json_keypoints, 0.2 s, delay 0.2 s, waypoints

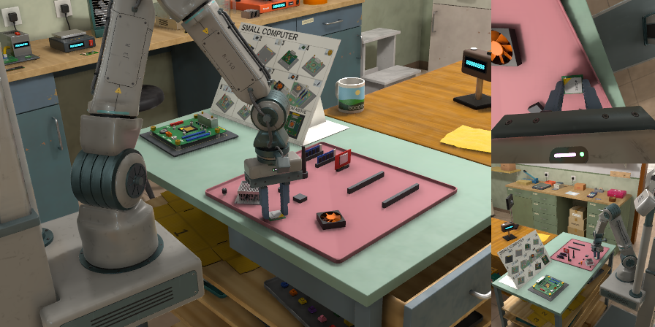R 373 -87 17, 0 0 -100, -95 30 0, 31. Base. Camera -265 -983 626, 49 77 -41, 83 -56 -6
{"arm": {"points": [373.1, -86.8, 137.2, 397.5, -94.7, 17.2, 348.9, -79.3, 17.1]}, "base": [0.0, 0.0, 0.000]}

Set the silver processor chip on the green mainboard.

{"arm": {"points": [375.5, -72.3, 172.6, 398.1, -77.2, 52.6, 353.0, -68.0, 52.6]}, "base": [0.1, 0.0, 0.000]}
